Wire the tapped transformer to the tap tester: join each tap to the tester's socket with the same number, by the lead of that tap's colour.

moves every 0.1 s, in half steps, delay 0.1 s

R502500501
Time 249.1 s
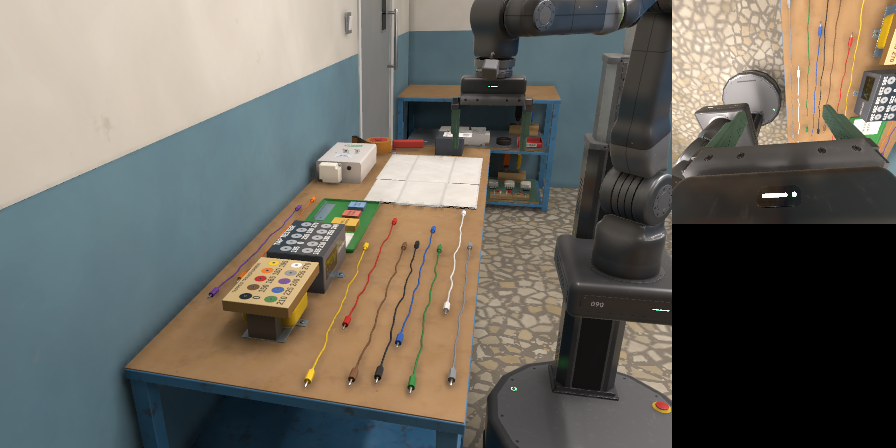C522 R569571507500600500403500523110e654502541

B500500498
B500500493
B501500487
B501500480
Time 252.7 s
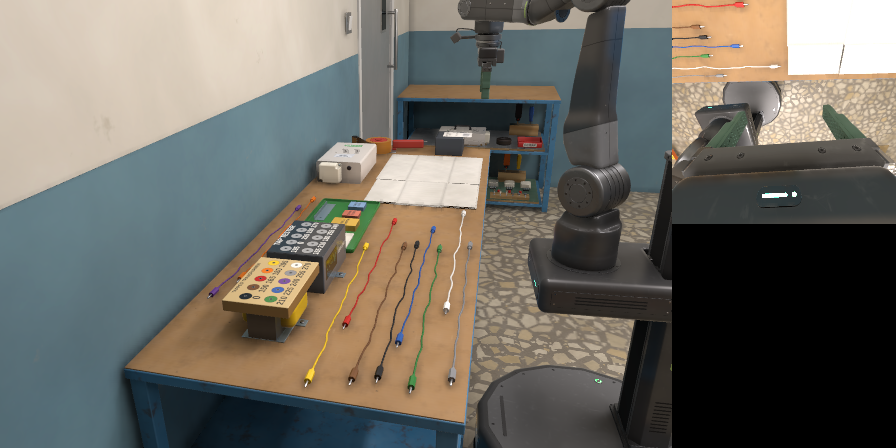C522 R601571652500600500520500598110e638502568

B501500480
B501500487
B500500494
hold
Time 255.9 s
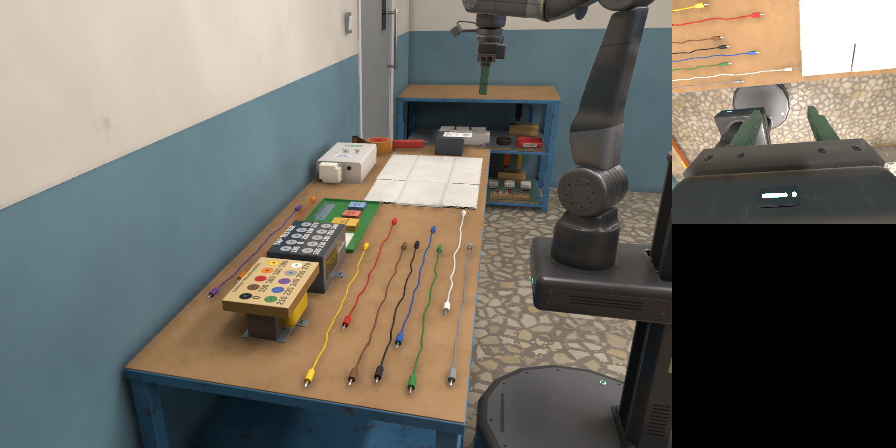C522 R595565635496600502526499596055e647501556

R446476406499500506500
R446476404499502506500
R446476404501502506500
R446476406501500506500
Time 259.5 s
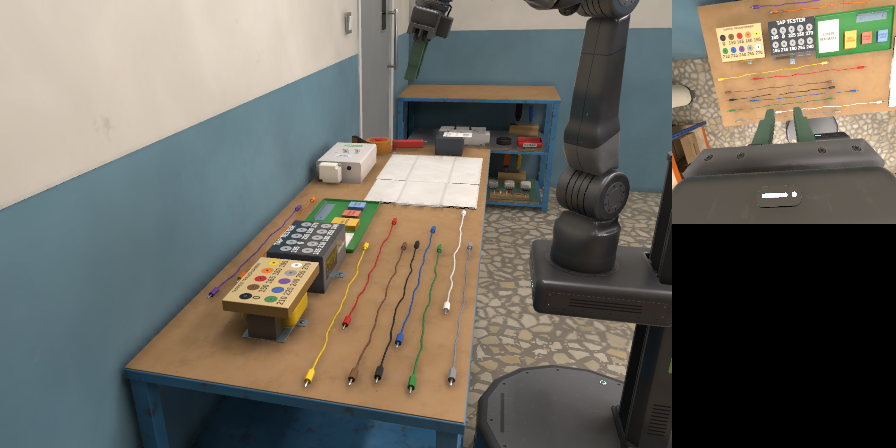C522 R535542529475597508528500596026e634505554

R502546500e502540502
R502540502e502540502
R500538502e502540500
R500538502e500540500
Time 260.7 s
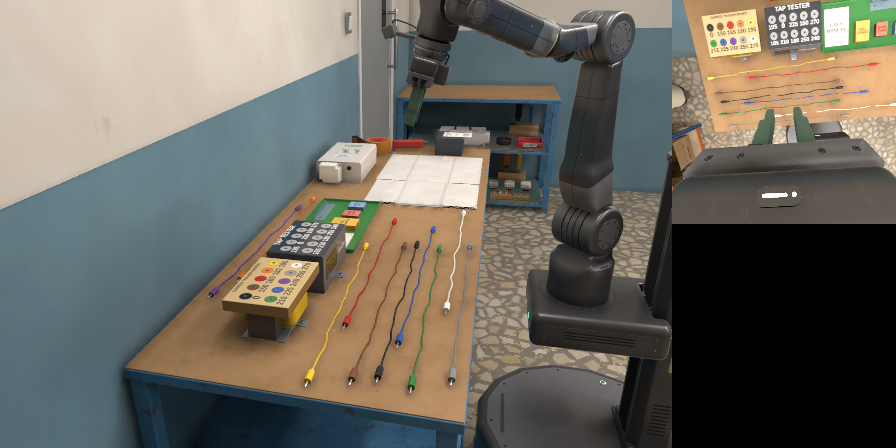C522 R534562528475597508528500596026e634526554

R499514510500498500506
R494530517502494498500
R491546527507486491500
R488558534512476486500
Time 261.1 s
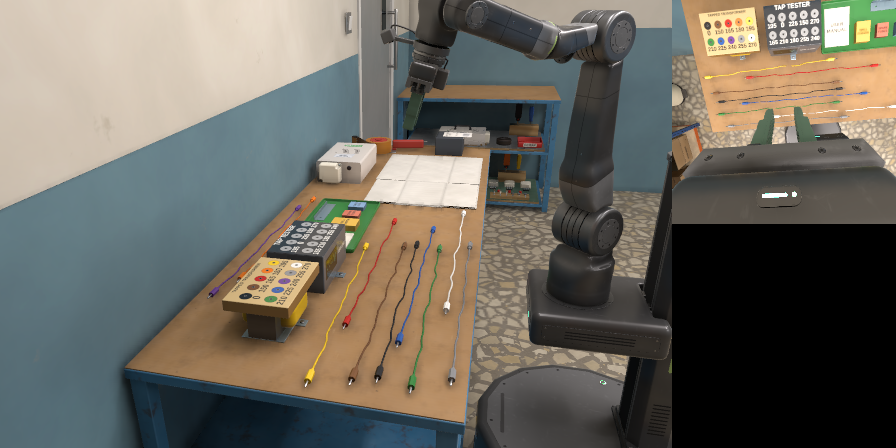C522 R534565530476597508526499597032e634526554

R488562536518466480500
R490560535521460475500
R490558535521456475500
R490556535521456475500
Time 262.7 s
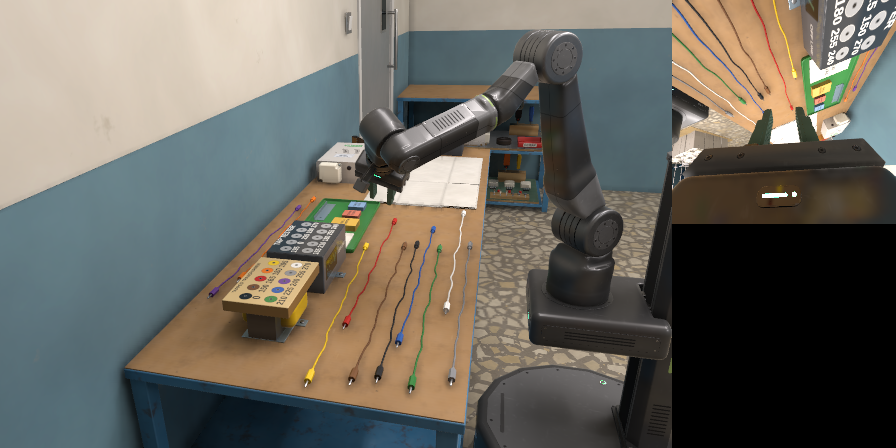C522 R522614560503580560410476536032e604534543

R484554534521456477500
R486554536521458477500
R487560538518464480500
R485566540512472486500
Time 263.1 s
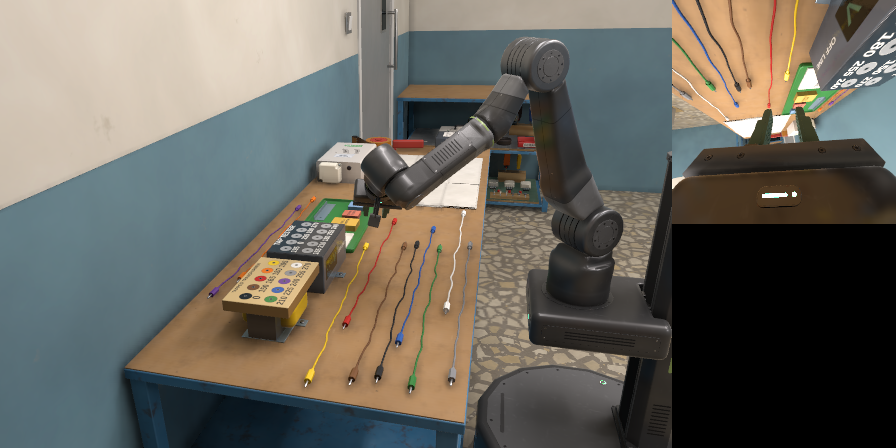C522 R519626568495569572400491502032e597537542

R487568538507484493500
R490562535503492496500
R495544525
R498526516
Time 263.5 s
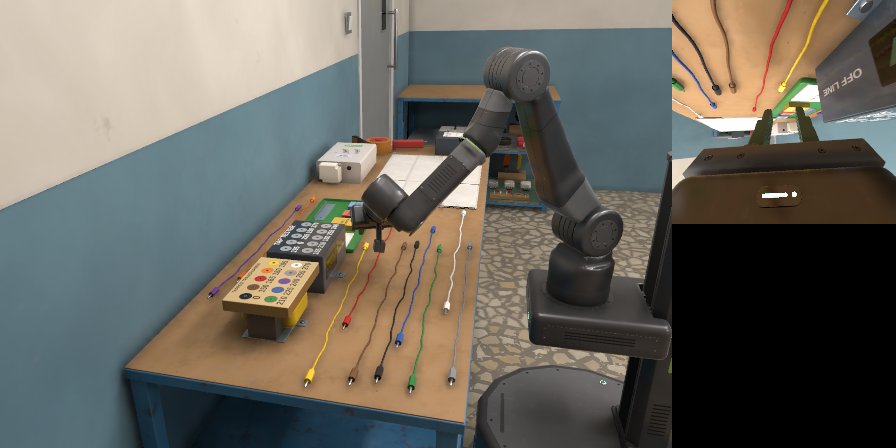C522 R516641576490565576401500487032e588542542

R501510506
hold
hold
hold
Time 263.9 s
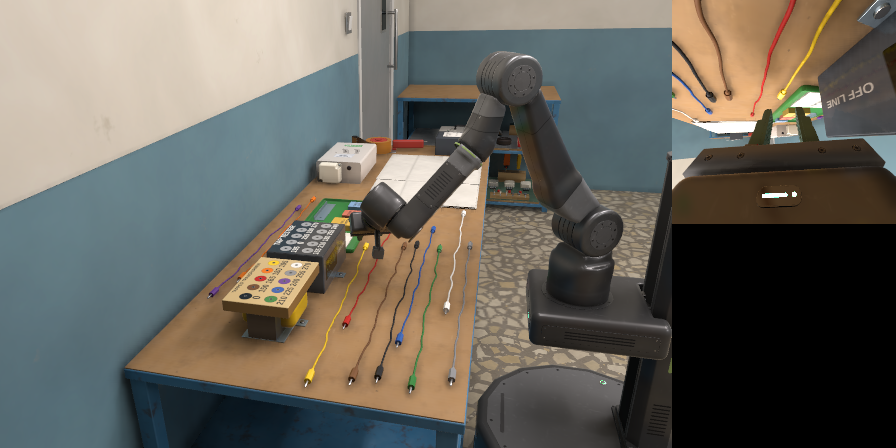C522 R515644578490565576401500487032e586544543

R502500502
R502500504
R501502512
R499506522
R496516535
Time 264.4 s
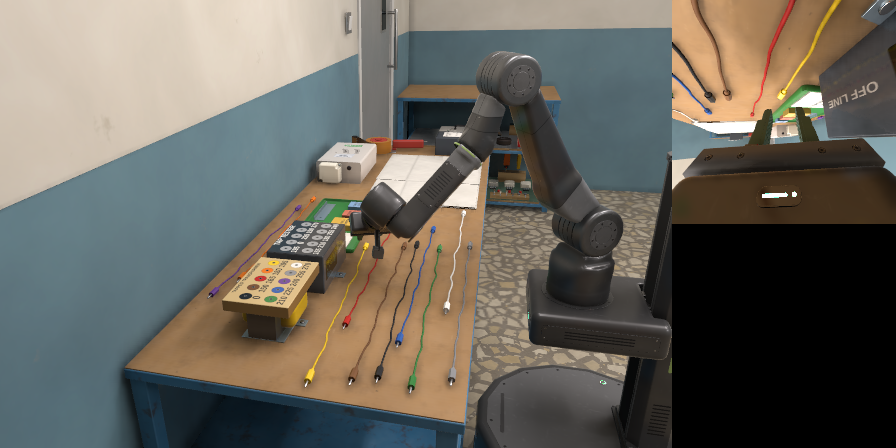C522 R515645580490565576401500487032e586544543

R496524545
R498530545
R498534534
R499534522
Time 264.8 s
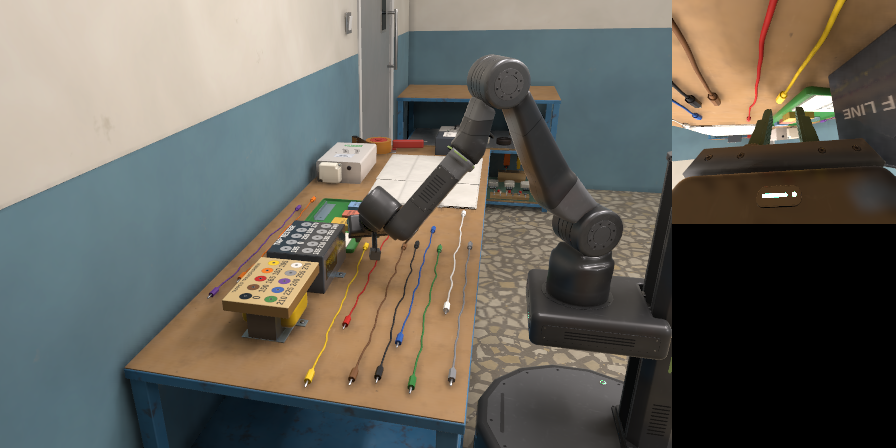C522 R514651588490565576401500487032e582546547

R500530514
R503524508
R502518504
R500508502500502500468
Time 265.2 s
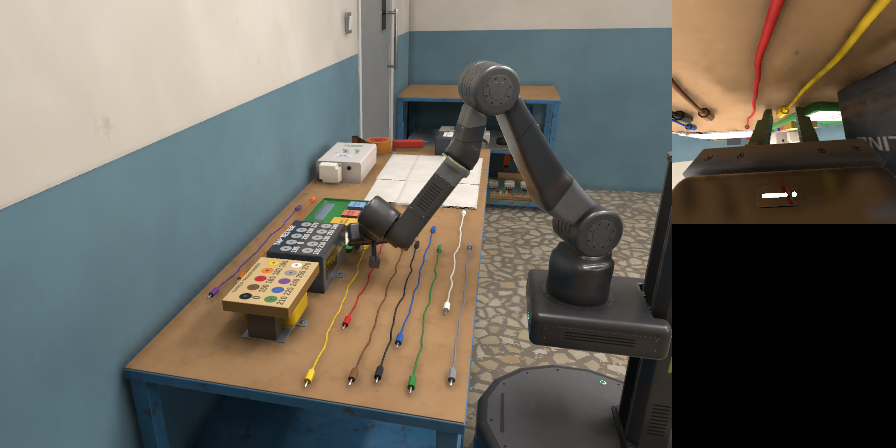C522 R514657591490564576401500487032e577549548

hold
hold
hold
hold
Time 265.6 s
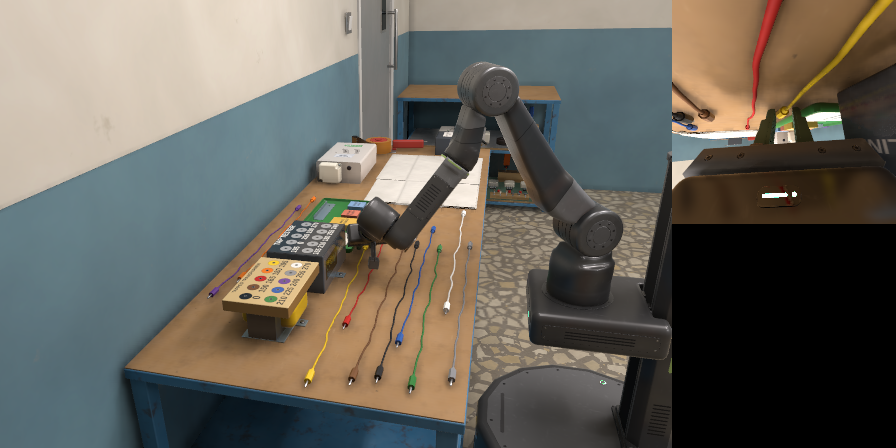C522 R514657591491564576401500488014e577549548

hold
hold
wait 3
R500488500496502502500
R500468498495506507500
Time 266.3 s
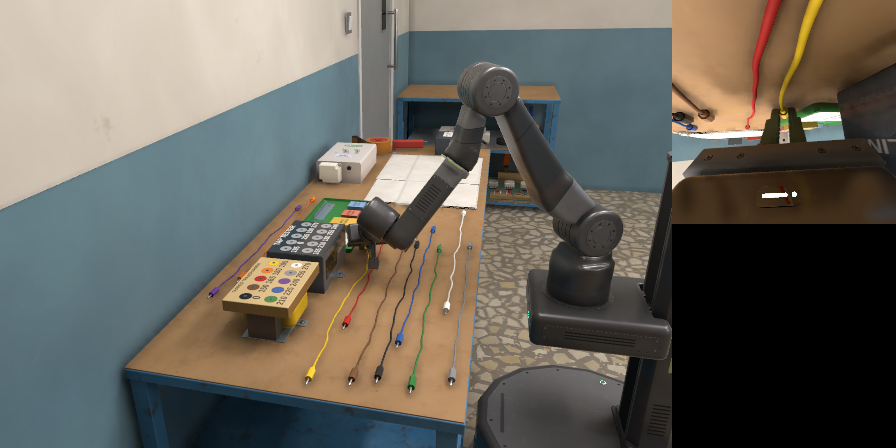C522 R514657591491564576401500488011e577549548

R497442494488514514500
R495428489480524521500
R492428485475532527500
R490436481472536532500
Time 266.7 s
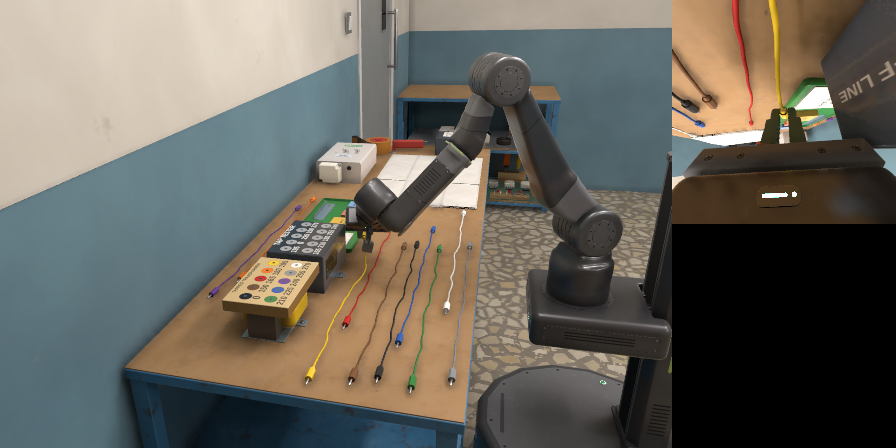C522 R513649590491569572400492496011e584544549

R485440476470538534500
R482442472470538534500
R478444470470538534500
R476446469470538532500
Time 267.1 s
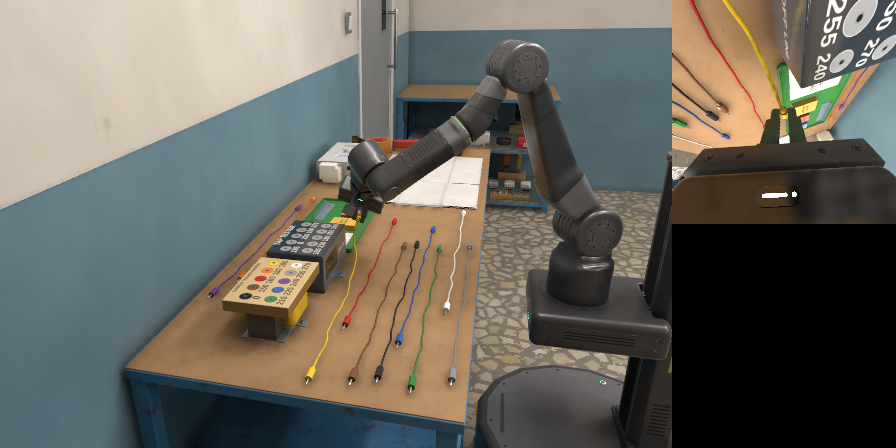C522 R509633584491582557410469530011e593538551

R471450465470536532500
R469452462470536534500
R467454460470538534500
R465456458470538534500
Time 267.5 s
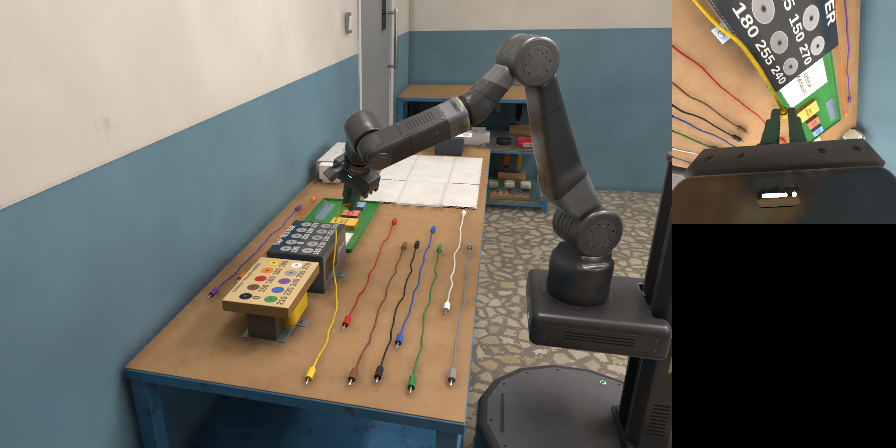C522 R503623577483590541432460561011e598536552

R460460457470536534500
R458462455470536534500
R458466453470538534500
R456470451470538534500
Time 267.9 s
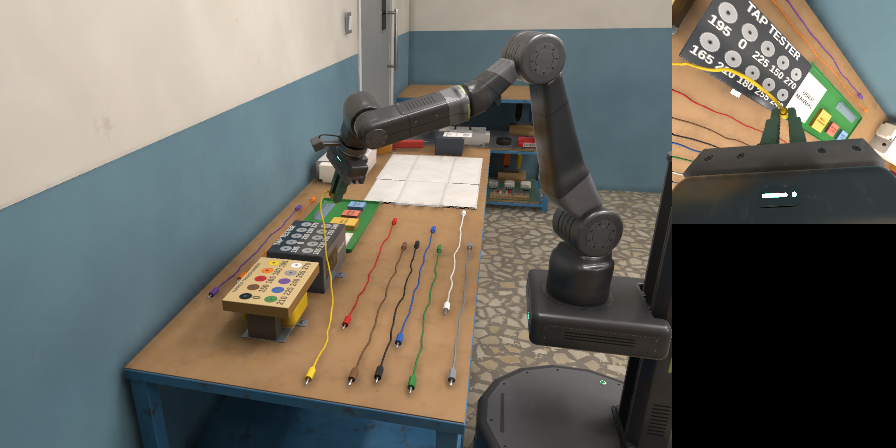C522 R494614567470591527463463585011e600535552

R454476451470536534500
R452480452470536534500
R452488452470538534500
R452498452470536534500
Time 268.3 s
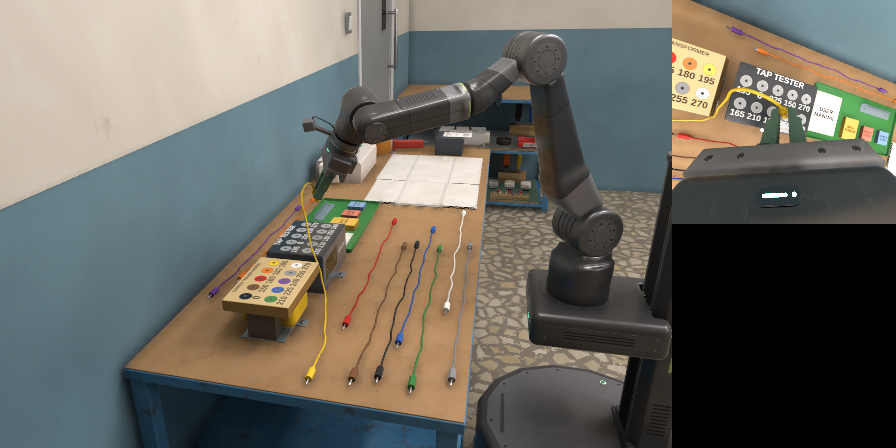C522 R485609558455588519493476597011e600535550

R452514452473530530500
R452528452479524523500
R457548461486516514500
R468558472493508509500
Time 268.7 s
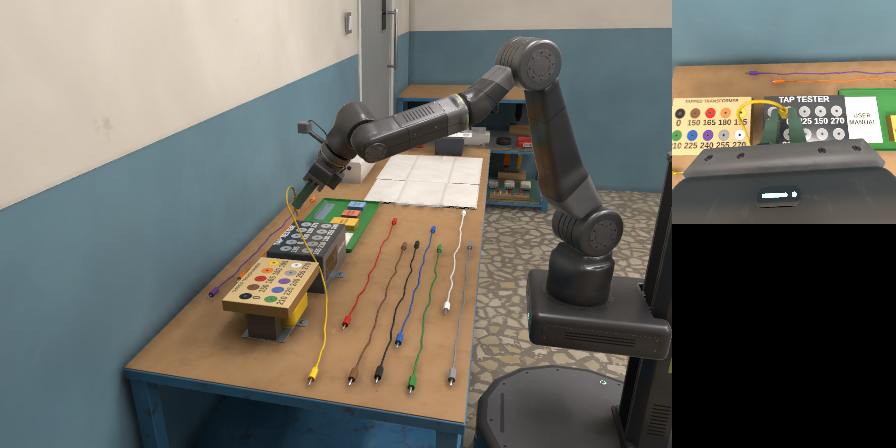C522 R472612546440578515523499597011e595538546

R482554486
R493542495
R500528500
R502514502
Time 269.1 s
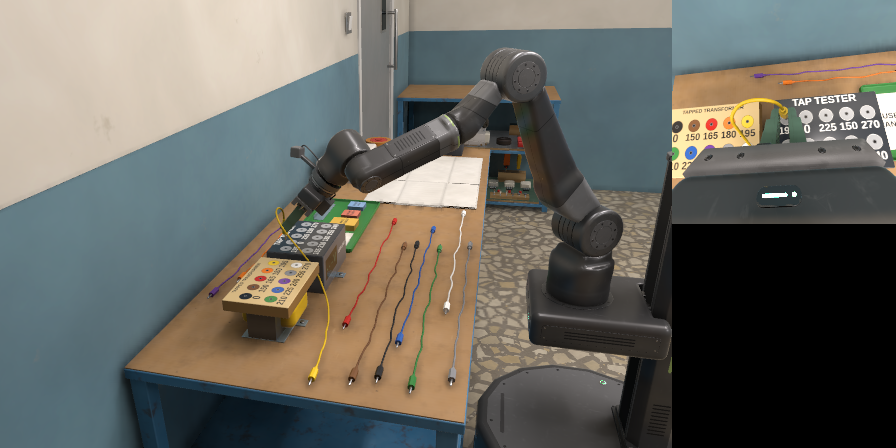C522 R467622542437577515526503596011e588542543

R502504502
hold
hold
hold
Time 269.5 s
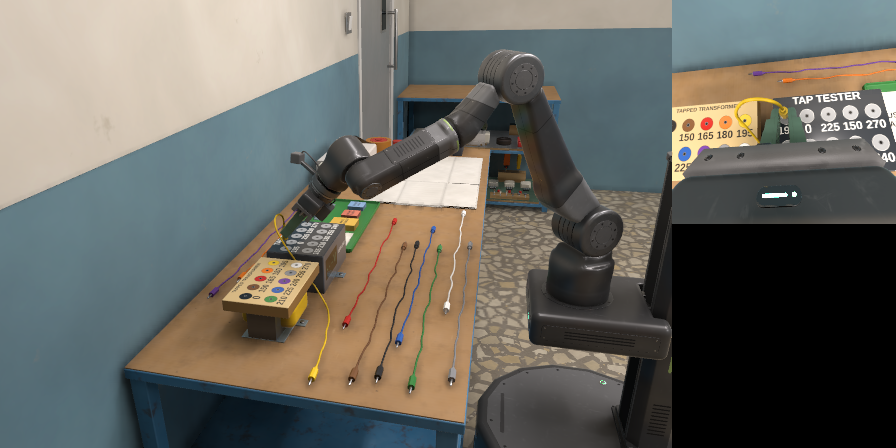C522 R467625542437577514526503597011e587543543

hold
R502498500
R502496500
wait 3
R502502502498500500500
R502506502
R502510502498500502500
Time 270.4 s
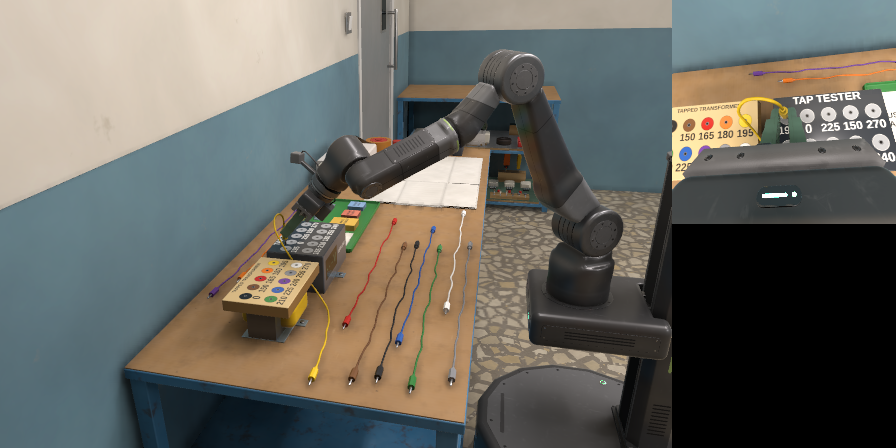C522 R467625541437577514526504596011e587543543

R502512502
R502514502
R502512502
hold
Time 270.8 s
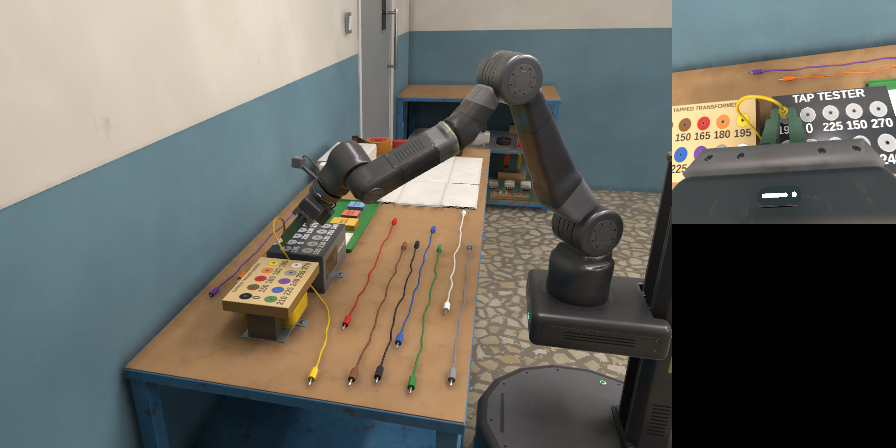C522 R467628542437576514526504596011e586543543

hold
hold
hold
R502512500
R502522500
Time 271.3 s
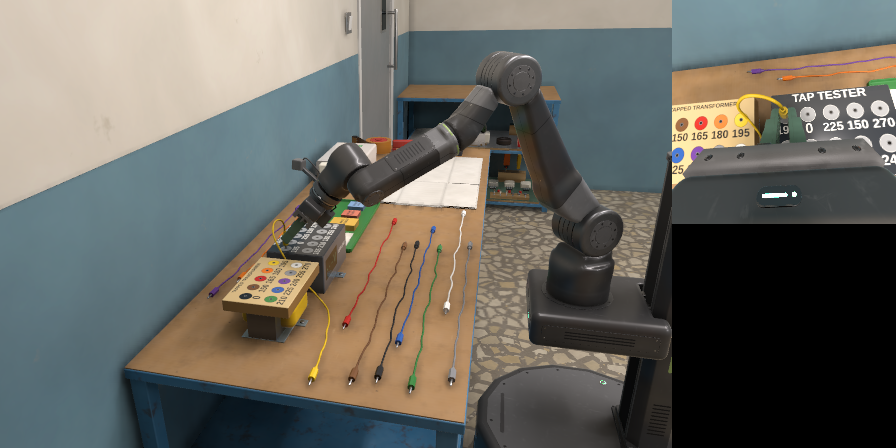C522 R467629542436576514526504596011e586544543

R502518500
hold
hold
hold
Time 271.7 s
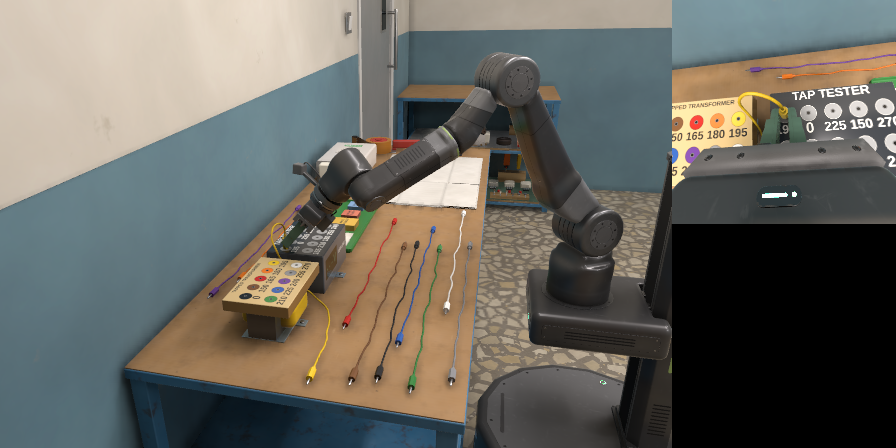C522 R467631542436576514526504596011e585544543

hold
hold
R502500500
R502494500
R502492500
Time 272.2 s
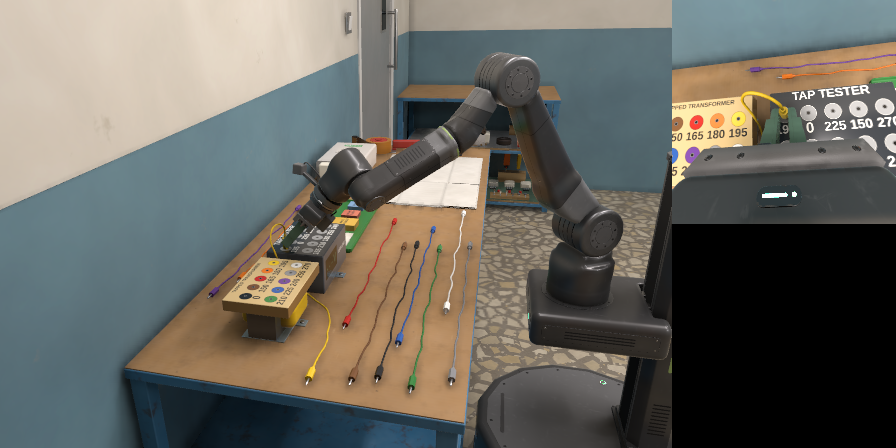C522 R467631542436576514526504596011e585544543

hold
hold
R504496501
hold
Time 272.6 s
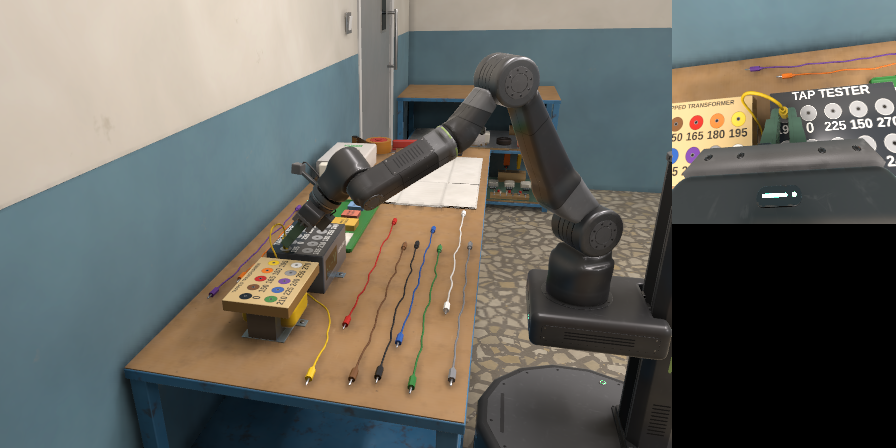C522 R467631542437576514526504596011e585544543

R502496502500500500500
hold
R502496500500500500515
hold
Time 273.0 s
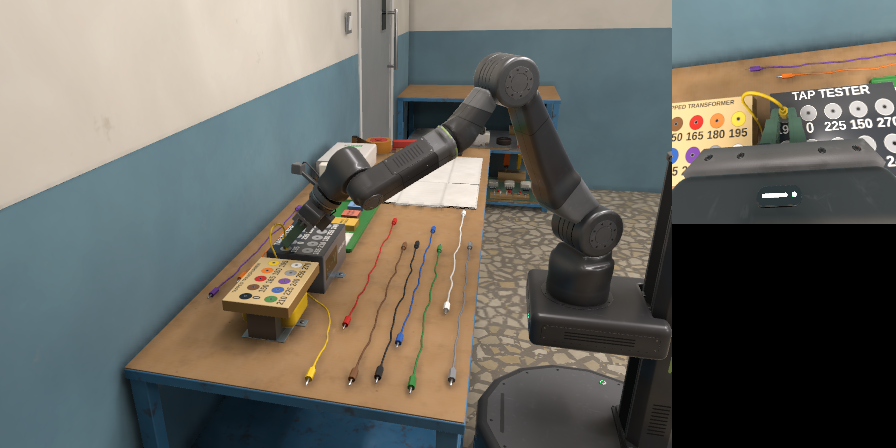C522 R467631542437577514526504596011e585544543

hold
hold
R504500501
hold
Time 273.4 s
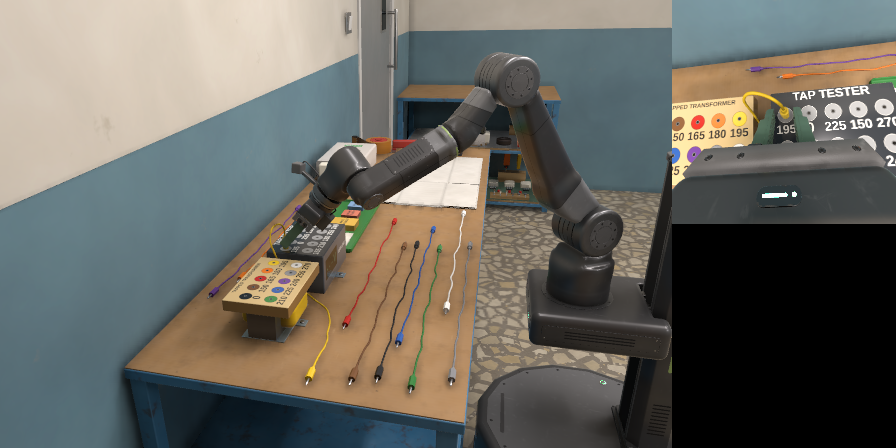C522 R467631542437576514526504596026e585544543

hold
hold
R510486501
R522470497
R537450491
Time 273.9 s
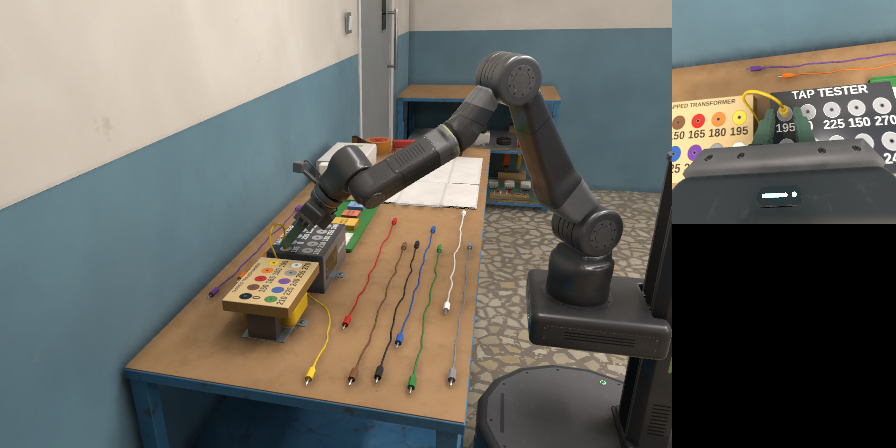C522 R469630542437576514526504596026e586544543

R551442486498502500500
R560442478494504497500
R561450468489510493500
R553468457478518489500
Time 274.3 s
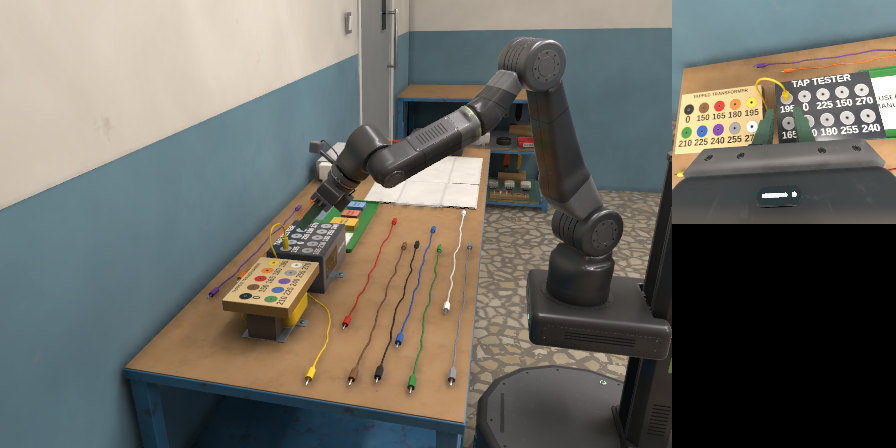C522 R479618538438578513528507596026e597537544

R542486448470526484500
R531500444463530478500
R523508441459532477500
R517512441459532479500
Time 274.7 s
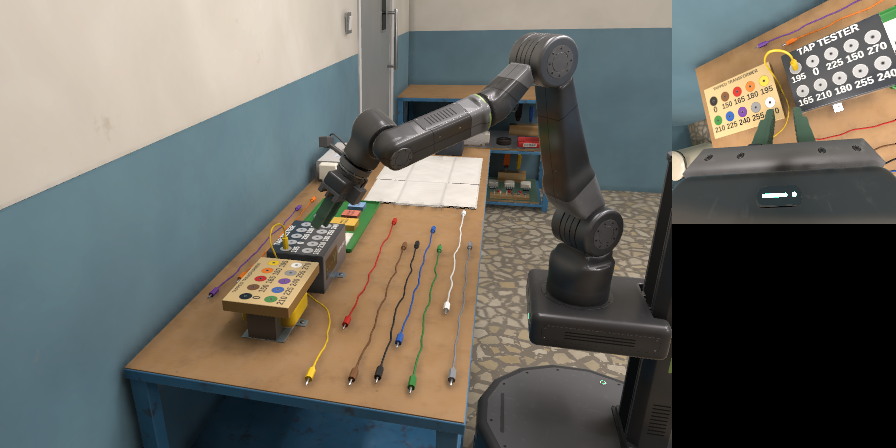C522 R487616526451587504548523584026e602535542

R515512442459532479500
R513514440459532477500
R511516440459532477500
R509516442459534479500
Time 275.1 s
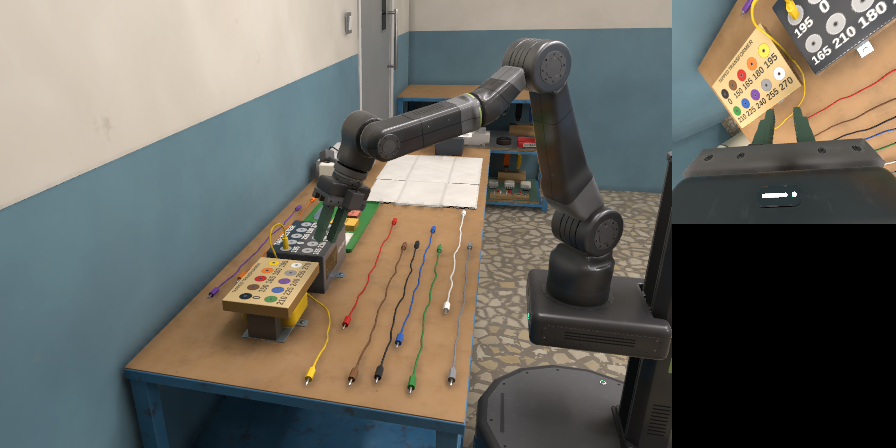C522 R490619513465593487571536560026e598537540

R507516443459534479500
R507518443459532479500
R505518443459532479500
R503518443459532479500
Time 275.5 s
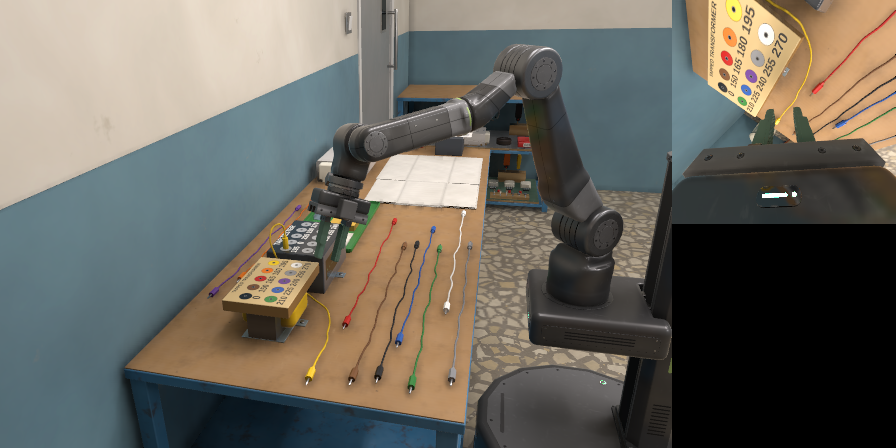C522 R491623500474591467589536529026e593540538

R501518443459532479500
R501520443459532479500
R499522446459532479500
R497522448459532479500
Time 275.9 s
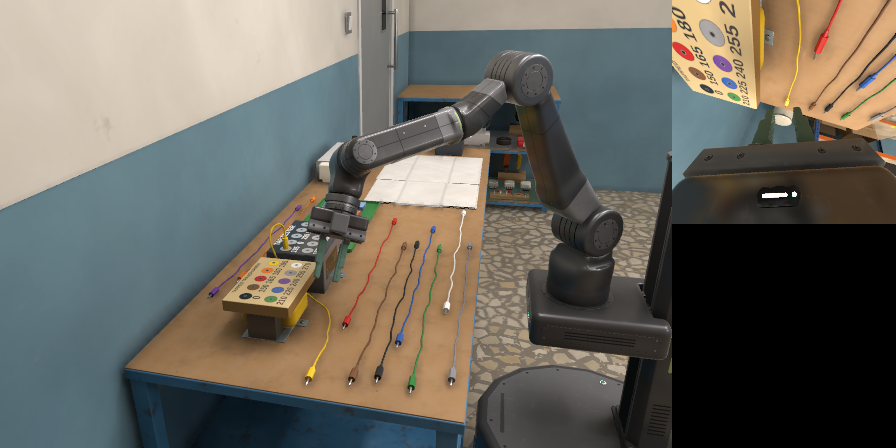C522 R491628487477581447597525496026e589543537

R497524448461532479500
R496530448466528482500
R496536448470522486500
R494542450481514490500
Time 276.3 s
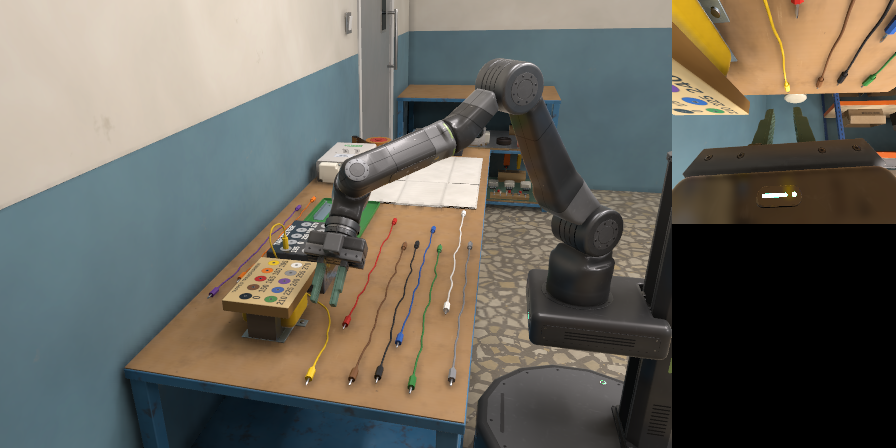C522 R490635475474568432595506470026e584546536

R494544454489508495500
R496534466
R500520482
R501508494
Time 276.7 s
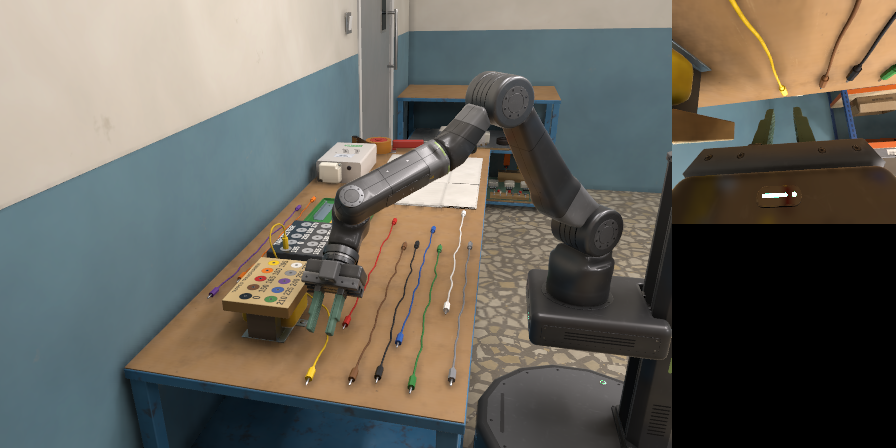C522 R488643467473564428594500465026e579552531

hold
hold
hold
R497504490
R491512477
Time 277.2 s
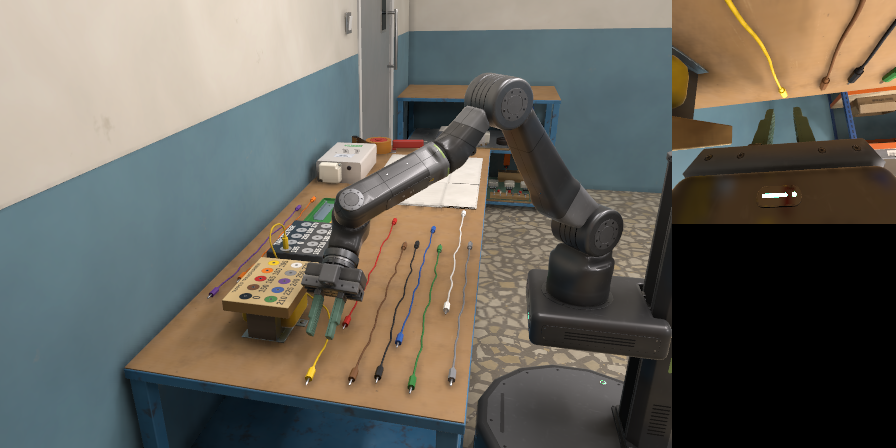C522 R488644466473564428594500465026e578553530

R485524464
R485536458500498500500
R488542465
R493540479
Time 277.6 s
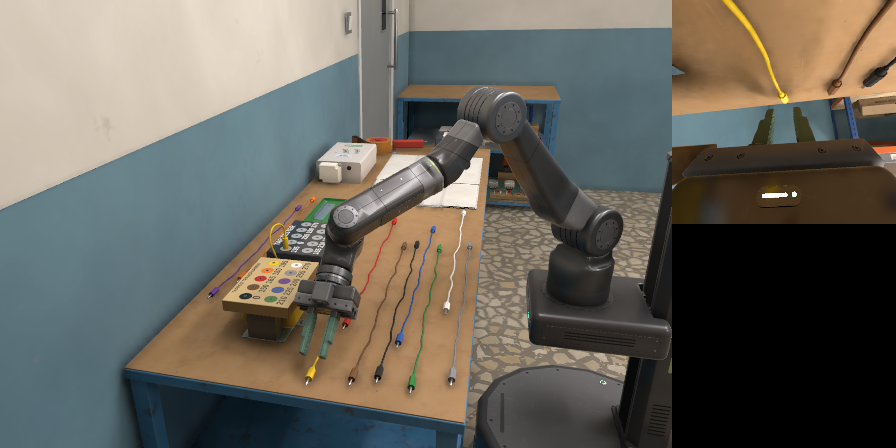C522 R484651458474564428594500466026e574558526

R497528490
R500518496
hold
R502500502
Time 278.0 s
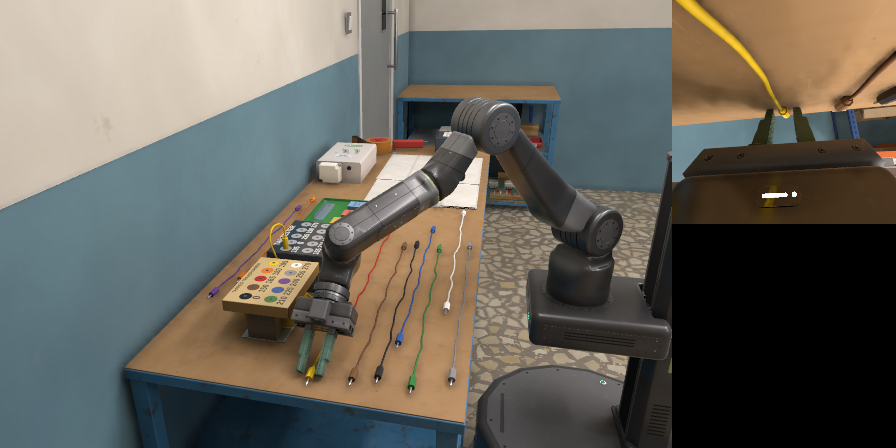C522 R483657455473564428594500465026e571563523

hold
R502500502500500500474
hold
hold
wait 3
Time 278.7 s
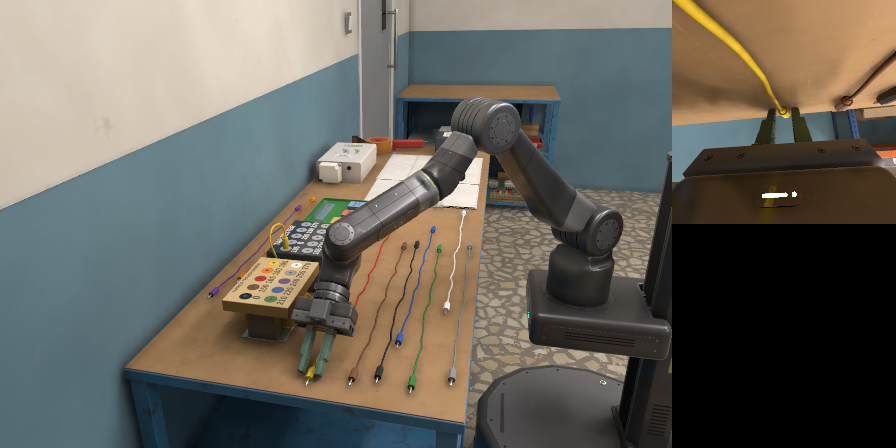C522 R483657455473564428594500465021e571563523

hold
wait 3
R503486506504498501500
R505468509506494503500
R506444515515488508500
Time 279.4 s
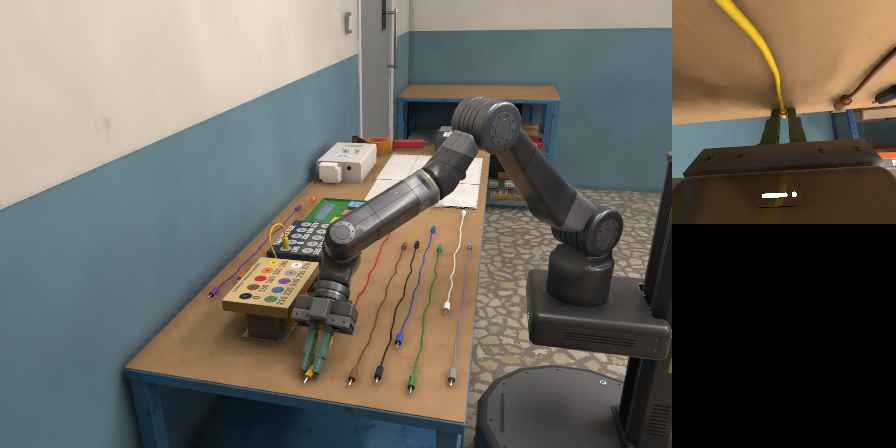C522 R484655456474565429594501467011e571562523

R507432523526480513500
R506432530534472518500
R502440536539468521500
R497444543541466523500
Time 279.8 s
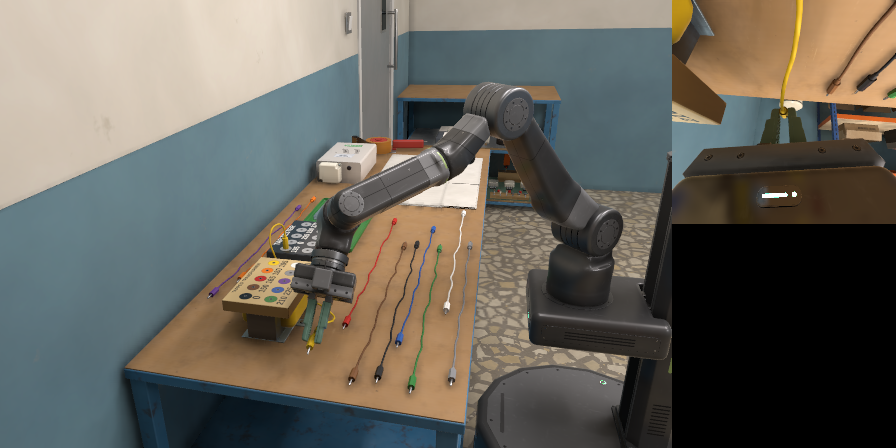C522 R485642461478576439597517485011e577556524

R496446547541466523500
R492448551543466523500
R489450554543466523500
R487454558541466521500
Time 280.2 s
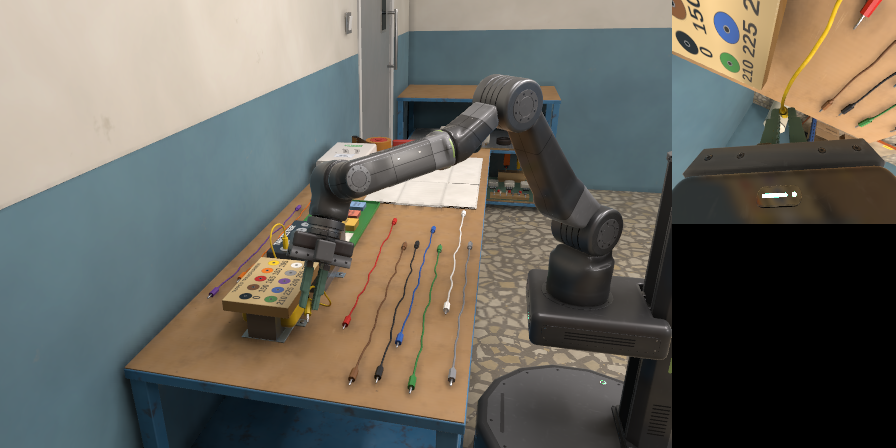C522 R483631472477588459593533518011e581553525

R487456560541466521500
R486458562543464523500
R484460563543464523500
R480464565541466523500
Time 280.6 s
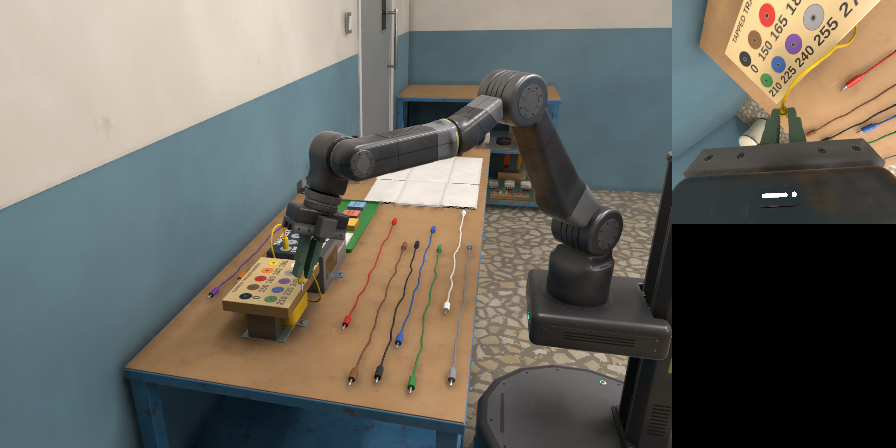C522 R479622485470593481577536552011e583550525

R478466567541466523500
R476470569543466523500
R476474569543466523500
R474478568541466523500
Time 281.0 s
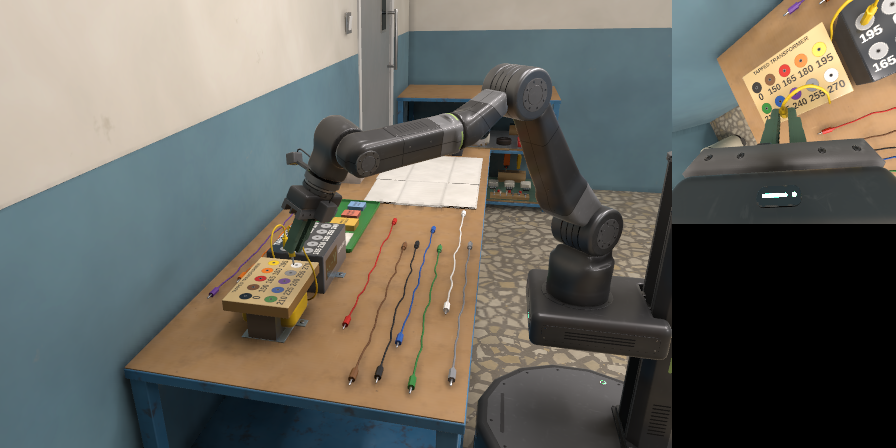C522 R474615499456590501555526580011e586548528

R472484570541468523500
R471496570537472520500
R471508570528476517500
R471528562517484510500
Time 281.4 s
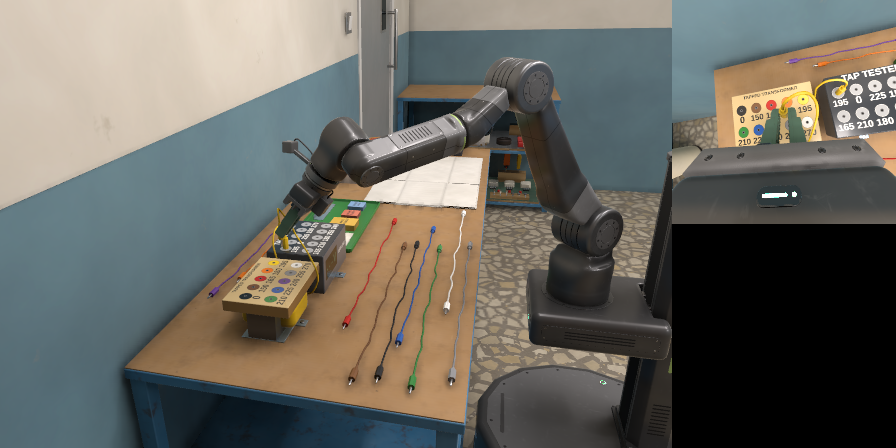C522 R468613514442580513532507595011e588545531

R476544549509492505500
R484548530
R492540515500500502500
R499526506
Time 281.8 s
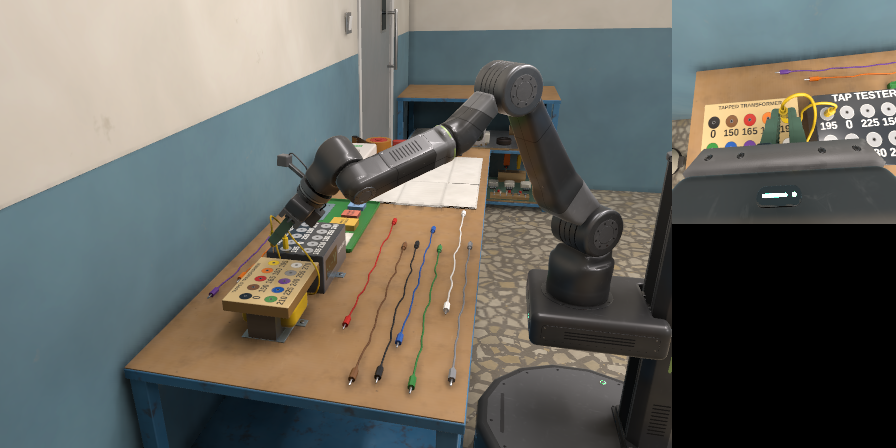C522 R463622523438577515526502597011e584547534

R500516502
hold
hold
hold
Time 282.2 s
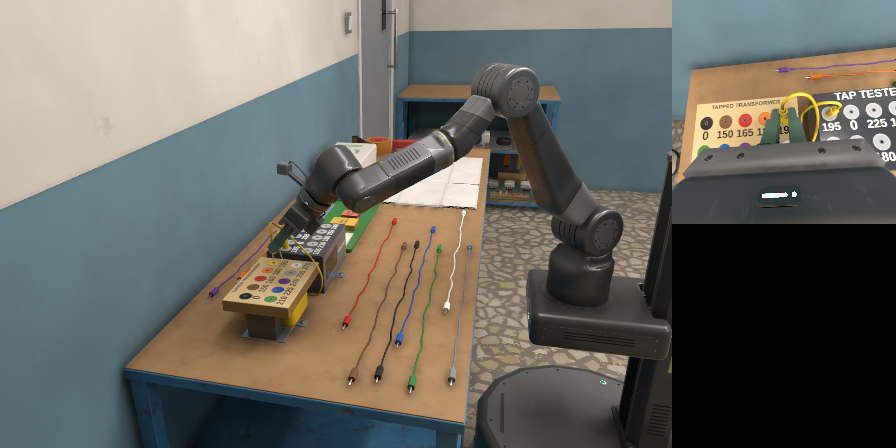C522 R462626523438577515526502596011e582548534

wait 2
R502502502
R502506502500500502500
R502510502
R502510500
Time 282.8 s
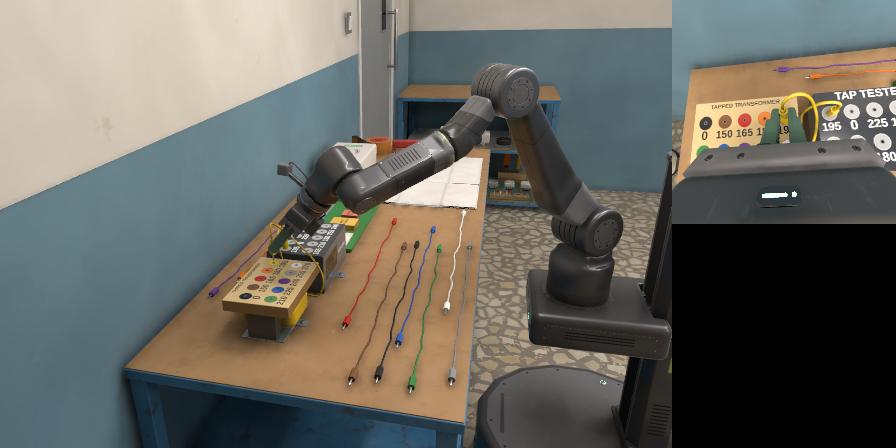C522 R462626523438577515526502596011e582548534

R502512502
R502512502
hold
hold
